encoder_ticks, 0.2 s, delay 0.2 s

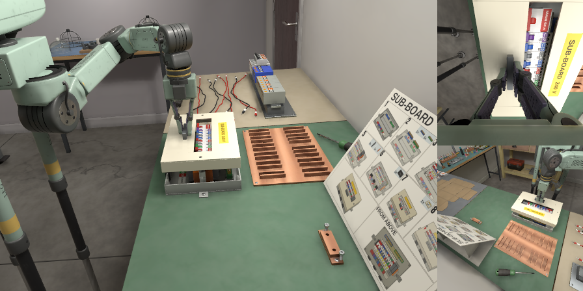R joints -75 104 69 128 -114 -97 33, 566 42 123, -1 0 -100, 100 0 -1, 11. Torso joints 614. Base. Camera 664 -850 527, -1 88 -47, 100 -3 -6
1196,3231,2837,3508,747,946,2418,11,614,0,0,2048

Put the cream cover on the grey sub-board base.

1193,3226,2840,3515,755,949,2416,0,615,0,0,2048
